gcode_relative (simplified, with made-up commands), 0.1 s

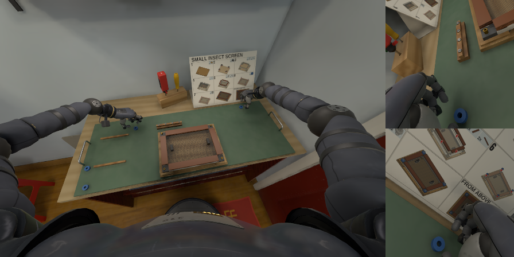R 733 -329 858, 0 0 -100, 98 18 0, 21, tips 16 21 106, 17 72 107, 6 43 74, -10 40 66, -21 40 59. L 564 337 857, -1 0 -100, -54 84 0, 21, tips 16 -22 107, 17 -72 108, 6 -43 74, -10 -41 66, -22 -40 59. Base. Head 0 55. Camera 122 0 1455, 57 0 -82, 0 -100 0

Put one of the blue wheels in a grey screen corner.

T1 G91 G1 X0.0 Y0.0 Z0.0 A0.0 B0.0 C0.0 S21.5
T2 G91 G1 X0.1 Y0.0 Z-4.0 A0.0 B-0.2 C0.0 S21.2
